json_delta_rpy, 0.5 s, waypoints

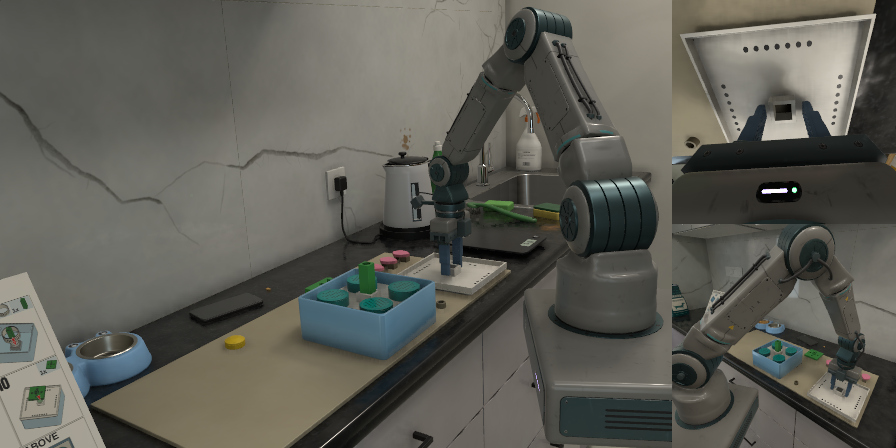R 305 -422 35, 0 1 -100, -42 -91 -1, 50. Base. Camera 260 975 506, 21 -95 -25, -98 -20 -7

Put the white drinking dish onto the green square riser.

{"arm": {"position": {"x": 0.0, "y": 0.3, "z": -3.2}, "rotation": {"roll": -0.1, "pitch": -0.1, "yaw": -0.1}, "grip": 0.19}, "base": {"forward": 0.0, "left": -0.1, "turn_left": 0.0}}
